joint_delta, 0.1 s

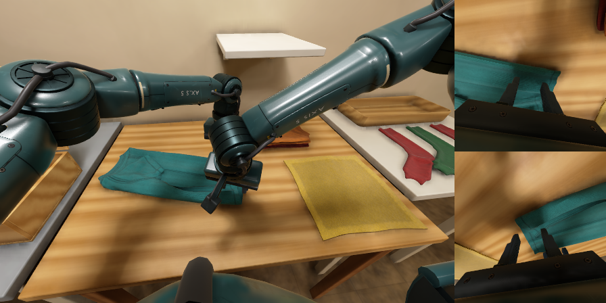R joints 122 19 -119 123 -93 68 -56, 391 -68 834, 33 -10 -94, 38 92 4, 43. L joints 104 -7 -113 57 -62 81 36, 507 -61 828, -7 2 -100, -36 -93 1, 44. Torso joints 250. Base. Head -8 40. Camera 114 -12 1187, 76 -11 -64, -14 -99 0

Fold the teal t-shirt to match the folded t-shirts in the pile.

R490474497494481499480500 L486466497464504502537500 B500500500 E500501
